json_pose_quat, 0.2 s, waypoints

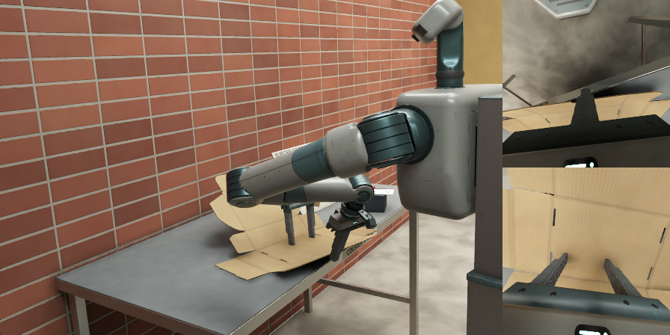R 633 -51 16, -7 0 -100, 2 100 0, 90. L 414 26 26, 41 -1 -91, 2 100 0, 0. Base. Camera -583 1151 624, 76 -62 -20, -64 -77 -6
{"right": {"position": [0.633, -0.051, 0.016], "rotation": [0.037, -0.011, -0.999, 0.000], "gripper": 0.090}, "left": {"position": [0.414, 0.026, 0.026], "rotation": [0.211, 0.012, 0.977, -0.002], "gripper": 0.000}, "base": [0.000, 0.000, 0.000]}

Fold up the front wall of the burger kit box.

{"right": {"position": [0.630, -0.052, 0.006], "rotation": [0.042, -0.009, -0.999, 0.001]}, "left": {"position": [0.458, 0.024, 0.071], "rotation": [0.216, 0.011, 0.976, -0.003], "gripper": 0.001}, "base": [0.000, 0.001, 0.000]}
